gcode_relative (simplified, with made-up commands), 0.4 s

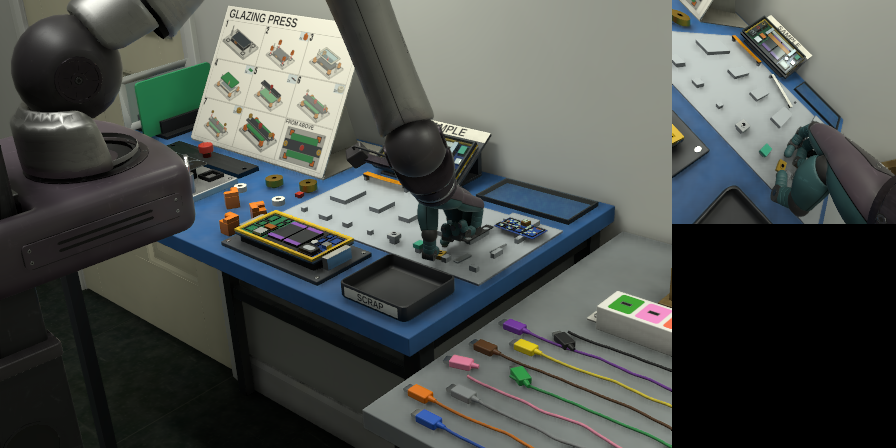R 520 -91 5, -3 4 -100, 94 34 -2, 10, tips 17 29 107, 18 65 108, 7 44 74, -10 40 66, -21 39 60. Base. Camera -308 -952 617, 54 73 -42, 78 -63 -8

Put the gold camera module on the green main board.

G91 G1 X0.2 Y-0.7 Z-5.1 A-0.7 B-0.2 C0.0 S10.1
